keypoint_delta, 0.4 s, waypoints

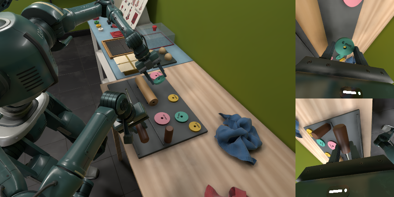R -24 560 425, 32 91 28, -87 39 -30, 29. L 54 559 717, 53 83 -17, 84 -48 25, 57. Base. Camera 655, 0 70 72, 100 -1 0

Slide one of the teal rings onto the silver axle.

R478504478533474500560478513 L469507499515443432552466473 B500500500
